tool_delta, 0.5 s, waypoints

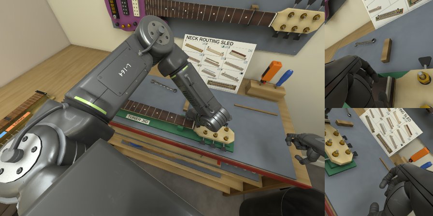R 437 436 151, -1 100 0, -2 0 100, 18, tips 14 18 91, 14 60 91, 6 36 62, -8 34 56, -18 32 50. L 150 524 325, 0 100 0, 31 0 -95, 10, tips 14 -23 91, 15 -55 92, 5 -37 62, -8 -34 55, -18 -33 50. Base. Head 33 52. Camera 617, 0 79 61, 100 0 0

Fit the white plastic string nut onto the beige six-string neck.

R500500500500500500501t500500500m500500500r500500499l500500500 L501500503501500424501t500500500i500500500m500500500r500500500l500500500 B500500500
